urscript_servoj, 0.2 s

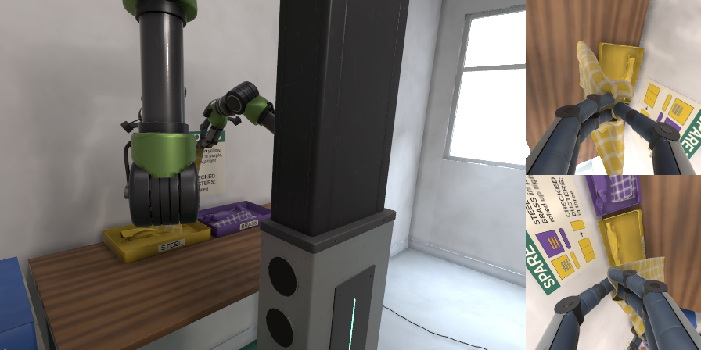R joints -30 -16 141 -34 -58 -140, 467 -85 1227, 55 13 -82, -83 14 -54, 0, tips 0 -4 145, 12 2 146, -12 4 148. L joints -26 -16 140 -22 -61 -151, 455 91 1198, 43 -13 -89, 90 4 43, 0, tips 0 10 144, 12 -7 147, -12 -7 146. Torso joints 840. Base. Camera -429 453 1344, 73 -66 -21, -66 -75 4
servoj([-0.5249, -0.2834, 2.4540, -0.5926, -1.0163, -2.4484]) # right
rq_move(255) # right
set_thumb([0.000, -0.004, 0.145]) # right
set_index([0.012, 0.002, 0.146]) # right
set_middle([-0.012, 0.004, 0.148]) # right
servoj([-0.4507, -0.2859, 2.4378, -0.3870, -1.0629, -2.6438]) # left
rq_move(255) # left
set_thumb([0.000, 0.010, 0.144]) # left
set_index([0.012, -0.007, 0.147]) # left
set_middle([-0.012, -0.007, 0.146]) # left
set_torso([0.840])
set_base([0.000, 0.000, 0.0000])

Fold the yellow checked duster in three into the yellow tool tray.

servoj([-0.5548, -0.1909, 2.4677, -0.5955, -1.1923, -2.5790]) # right
set_thumb([0.000, 0.021, 0.130]) # right
set_index([0.012, -0.016, 0.136]) # right
set_middle([-0.012, -0.019, 0.134]) # right
servoj([-0.4339, -0.2972, 2.4244, -0.3648, -1.0367, -2.6521]) # left
set_thumb([0.000, -0.013, 0.131]) # left
set_index([0.012, 0.014, 0.136]) # left
set_middle([-0.012, 0.012, 0.136]) # left
set_base([0.000, 0.000, -0.0001])
